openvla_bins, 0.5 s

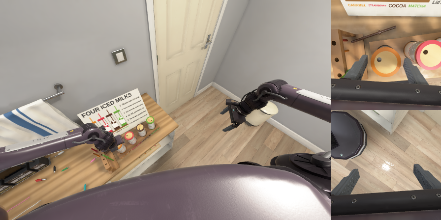R 353 66 664, -26 52 81, 17 -80 57, 110. L -308 220 700, -13 37 92, 87 -41 29, 72. Base. Camera 831, 0 -58 -82

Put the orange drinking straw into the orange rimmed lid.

128 128 128 128 128 128 255 128 117 113 128 128 128 168 128 128 128
